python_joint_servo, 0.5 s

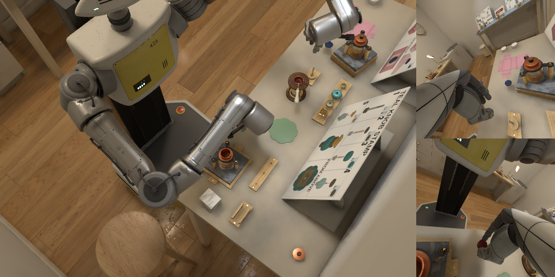R joints 75 22 -59 105 112 -85 -58, 436 104 74, 1 1 -100, -90 43 0, 10, tips 15 31 135, 16 66 136, 7 48 70, -11 45 61. L joints 115 86 -123 102 -81 106 -21, 453 472 161, 0 0 -100, 68 -74 0, 18, tips 16 -33 135, 25 -68 135, 7 -68 135, -11 -43 72. Torso joints 607. Base. Camera 888 -371 1301, -36 26 -89, 71 70 -8
right.servo_j([1.316, 0.388, -1.029, 1.834, 1.960, -1.487, -1.021])
right.gripper.move(0.010)
right.move_thumb(0.015, 0.031, 0.135)
right.move_index(0.016, 0.066, 0.136)
right.move_middle(0.007, 0.048, 0.070)
right.move_ring(-0.011, 0.045, 0.061)
left.servo_j([2.006, 1.504, -2.140, 1.780, -1.412, 1.842, -0.368])
left.gripper.move(0.018)
left.move_thumb(0.016, -0.033, 0.135)
left.move_index(0.025, -0.068, 0.135)
left.move_middle(0.007, -0.068, 0.135)
left.move_ring(-0.011, -0.043, 0.072)
torso.move(0.607)
base.move(0.000, 0.000, 0.000)

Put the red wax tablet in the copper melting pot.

right.servo_j([1.267, 0.684, -0.915, 2.005, 1.983, -1.407, -0.775])
right.gripper.move(0.000)
right.move_thumb(0.016, 0.040, 0.133)
right.move_index(0.018, 0.057, 0.134)
left.servo_j([2.005, 1.505, -2.140, 1.780, -1.413, 1.841, -0.369])
left.move_ring(-0.011, -0.043, 0.071)
